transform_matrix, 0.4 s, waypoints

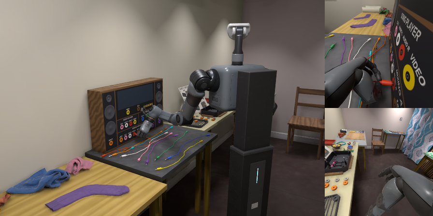R 527 -305 222, 44 12 -89, 3 -99 -12, 71, tips 17 -13 122, 29 105 124, 6 44 75, -13 40 67. L 576 430 39, 48 31 -82, 80 -53 27, 0, tips 15 -38 108, 24 -52 109, 6 -45 65, -13 -42 58. Base. Camera -1138 981 702, 89 -39 -25, -40 -92 -1
right matrix: 0.899 0.028 0.438 0.527 -0.027 -0.993 0.118 -0.305 0.438 -0.118 -0.891 0.222; gripper: 0.071; thumb: 0.017 -0.013 0.122; index: 0.029 0.105 0.124; middle: 0.006 0.044 0.075; ring: -0.013 0.040 0.067
left matrix: 0.356 0.800 0.482 0.576 0.787 -0.535 0.306 0.430 0.503 0.270 -0.821 0.039; gripper: 0.000; thumb: 0.015 -0.038 0.108; index: 0.024 -0.052 0.109; middle: 0.006 -0.045 0.065; ring: -0.013 -0.042 0.058
base: 0.000 0.000 0.000

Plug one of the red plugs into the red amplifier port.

right matrix: 0.899 0.028 0.437 0.528 -0.027 -0.993 0.117 -0.304 0.437 -0.117 -0.892 0.222; index: 0.029 0.105 0.123; middle: 0.006 0.043 0.075; ring: -0.013 0.040 0.068
left matrix: 0.318 0.821 0.474 0.588 0.801 -0.500 0.329 0.435 0.508 0.275 -0.816 0.040; thumb: 0.020 -0.053 0.099; index: 0.023 -0.036 0.098; middle: 0.006 -0.045 0.066; ring: -0.013 -0.041 0.059
